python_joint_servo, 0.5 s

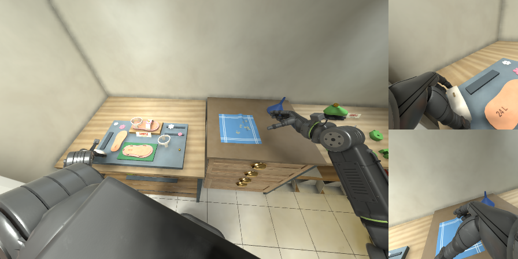R joints 36 39 -31 103 65 -51 58, 579 -105 281, 3 84 -55, 100 -6 -5, 81, tips 13 -10 103, 18 89 104, 3 90 105, -11 90 102, -24 88 86. L joints -33 14 52 111 8 -60 75, 212 621 67, 42 10 -90, 19 -98 -2, 45, tips 12 2 105, 12 -75 106, 5 -37 53, -8 -34 48, -18 -34 44. Torso joints 800. Base. Camera 122 32 665, 57 26 -78, 41 -91 0
right.servo_j([0.632, 0.683, -0.533, 1.802, 1.140, -0.895, 1.016])
right.gripper.move(0.081)
right.move_thumb(0.013, -0.010, 0.103)
right.move_index(0.018, 0.089, 0.104)
right.move_middle(0.003, 0.090, 0.105)
right.move_ring(-0.011, 0.090, 0.102)
right.move_little(-0.024, 0.088, 0.086)
left.servo_j([-0.571, 0.249, 0.911, 1.930, 0.147, -1.042, 1.315])
left.gripper.move(0.045)
left.move_thumb(0.012, 0.002, 0.105)
left.move_index(0.012, -0.075, 0.106)
left.move_middle(0.005, -0.037, 0.053)
left.move_ring(-0.008, -0.034, 0.048)
left.move_little(-0.018, -0.034, 0.044)
torso.move(0.800)
base.move(0.000, 0.000, 0.000)

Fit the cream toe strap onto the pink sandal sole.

right.servo_j([0.632, 0.682, -0.534, 1.800, 1.140, -0.895, 1.015])
left.servo_j([-0.752, 0.335, 0.844, 2.031, 0.453, -0.896, 1.074])
left.gripper.move(0.030)
left.move_thumb(0.013, -0.017, 0.105)
left.move_index(0.014, -0.055, 0.105)
left.move_ring(-0.009, -0.035, 0.047)
left.move_little(-0.018, -0.035, 0.043)
